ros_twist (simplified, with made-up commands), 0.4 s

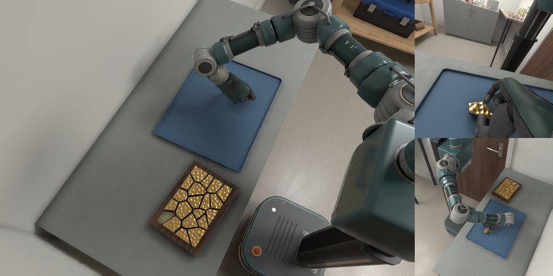R 446 -268 878, -9 -37 -93, -97 23 0, 12, tips 17 27 107, 18 65 108, 7 44 63, -10 41 57, -21 40 51. Base. Camera 299 309 1759, 19 -38 -91, -89 -45 0

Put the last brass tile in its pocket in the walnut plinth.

twist: {linear: {x: 0.009, y: 0.120, z: 0.066}, angular: {x: 0.00, y: 0.00, z: -0.86}}
gripper: {position: 0.000}
thumb: {thumb_x: 0.000, thumb_y: 0.000, thumb_z: 0.000}
index: {index_x: 0.000, index_y: 0.000, index_z: 0.000}
middle: {middle_x: 0.000, middle_y: 0.003, middle_z: -0.001}
ring: {ring_x: -0.002, ring_y: 0.007, ring_z: -0.005}
little: {little_x: -0.002, little_y: 0.004, little_z: -0.001}
cmd_vel: {linear: {x: 0.000, y: 0.000}, angular: {z: 0.000}}
